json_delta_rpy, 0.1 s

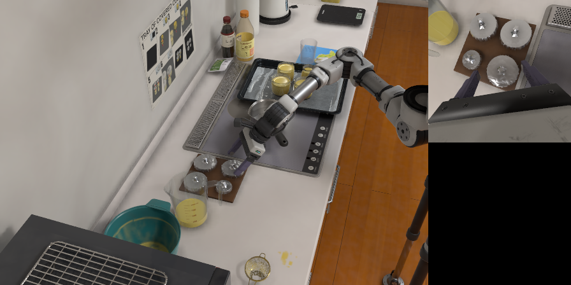R 779 128 50, 53 32 -78, 51 -86 0, 90. Base. Camera 386 1210 1196, 29 -68 -67, -94 -35 -6

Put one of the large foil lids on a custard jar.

{"arm": {"position": {"x": 0.9, "y": 0.6, "z": -6.3}}}
